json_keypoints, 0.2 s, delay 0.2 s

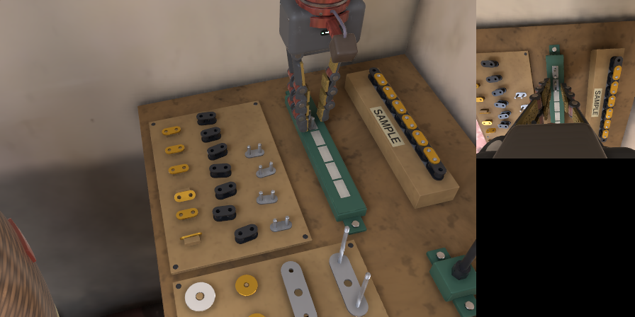R 619 -74 805, -1 0 -100, 90 -43 -1, 23. Base. Camera 249 -407 1281, 37 53 -76, 78 -62 -6
{"arm": {"points": [619.2, -74.4, 925.4, 599.1, -64.9, 805.5, 637.9, -83.6, 805.3]}, "base": [0.0, 0.0, 0.000]}

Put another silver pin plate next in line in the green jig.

{"arm": {"points": [606.3, -72.3, 946.7, 588.6, -59.3, 826.8, 623.0, -85.1, 826.6]}}
